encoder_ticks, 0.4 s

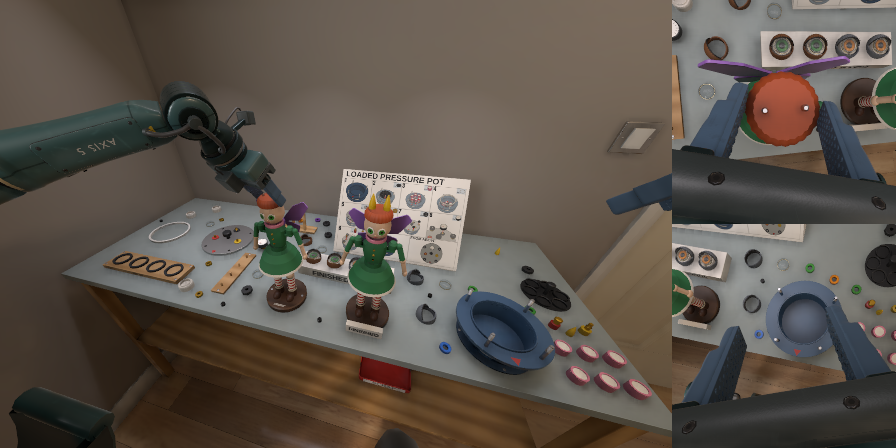R joints 136 73 -98 114 -77 83 24, 438 -296 1162, 56 21 -80, 35 -94 0, 64. L joints 115 63 -96 108 -89 74 30, 513 262 1072, 50 -17 -85, -30 -95 1, 55. Torso joints 337. Base. Camera 116 20 1285, 82 19 -54, 22 -97 0
3592,2880,930,3347,1170,2993,2318,64,3361,2763,960,3280,1039,2891,2387,55,337,0,0,2048

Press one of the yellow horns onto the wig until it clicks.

3593,2880,931,3347,1170,2994,2318,24,3360,2764,959,3283,1037,2889,2388,67,337,0,0,2048
